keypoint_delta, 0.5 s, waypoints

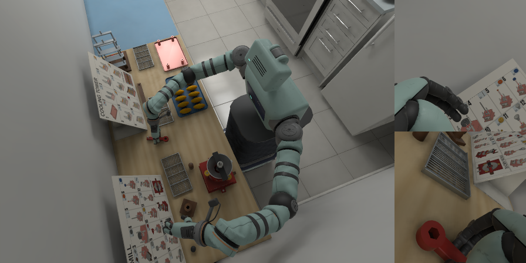R -244 1036 396, 0 100 0, -7 0 -100, 13, tips 13 29 102, 17 54 104, 3 56 103. L -89 707 -16, -31 91 28, 94 24 25, 32, tips 13 -17 104, 18 -61 105, 4 -62 106. Base. Camera 1047, -3 92 39, 100 3 0

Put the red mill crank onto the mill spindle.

R502485499499500486501500513t503519492i500483496m501491499 L499501500505500500496498498t500501500 B501500500
